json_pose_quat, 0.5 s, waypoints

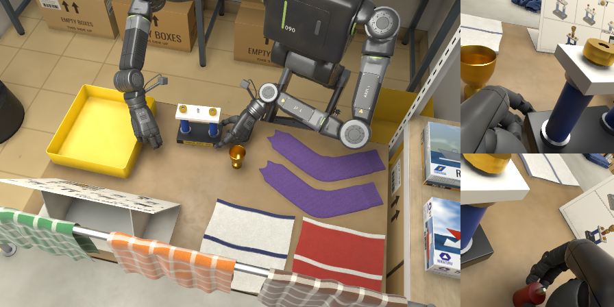R 542 -295 34, 0 0 -100, 58 82 -1, 18, tips 15 31 124, 24 64 125, 7 63 126, -10 40 59, -21 40 53. L 405 -122 18, 30 -70 -64, -92 -39 0, 50, tips 15 -4 125, 15 -92 126, 6 -44 63, -10 -42 56, -22 -41 52. Base. Camera 1099 304 1173, -47 -26 -84, -50 87 1
{"right": {"position": [0.542, -0.295, 0.034], "rotation": [0.002, -0.302, -0.953, 0.003], "gripper": 0.018, "thumb": [0.015, 0.031, 0.124], "index": [0.024, 0.064, 0.125], "middle": [0.007, 0.063, 0.126], "ring": [-0.010, 0.040, 0.059], "little": [-0.021, 0.040, 0.053]}, "left": {"position": [0.405, -0.122, 0.018], "rotation": [0.232, 0.756, -0.499, 0.354], "gripper": 0.050, "thumb": [0.015, -0.004, 0.125], "index": [0.015, -0.092, 0.126], "middle": [0.006, -0.044, 0.063], "ring": [-0.010, -0.042, 0.056], "little": [-0.022, -0.041, 0.052]}, "base": [0.000, 0.000, 0.000]}

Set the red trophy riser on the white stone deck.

{"right": {"position": [0.542, -0.295, 0.097], "gripper": 0.003, "thumb": [0.018, 0.054, 0.116], "index": [0.022, 0.053, 0.121], "middle": [0.006, 0.049, 0.120], "ring": [-0.010, 0.042, 0.057], "little": [-0.021, 0.041, 0.052]}, "left": {"position": [0.405, -0.123, 0.018], "gripper": 0.034, "thumb": [0.017, -0.038, 0.121], "index": [0.017, -0.057, 0.123], "ring": [-0.010, -0.042, 0.057], "little": [-0.021, -0.041, 0.052]}}
